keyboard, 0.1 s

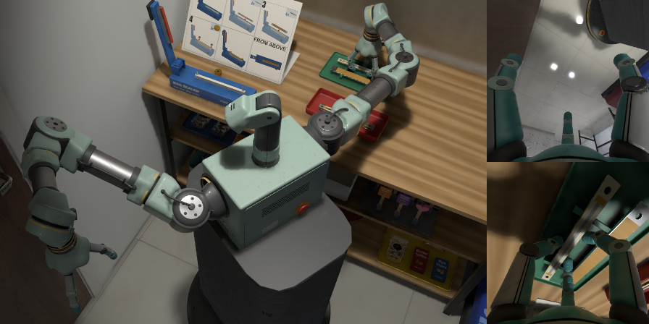R 460 1380 1460, 0 100 0, -50 0 -86, 40, tips 0 -17 149, 29 17 147, -29 17 147. L -364 1136 519, 0 100 0, 82 0 57, 142, tips 0 82 147, 71 -41 147, -71 -41 147. Camera 2187, 1 80 59, 100 -1 0

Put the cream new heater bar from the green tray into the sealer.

R> x4 thumb 0 1 -1
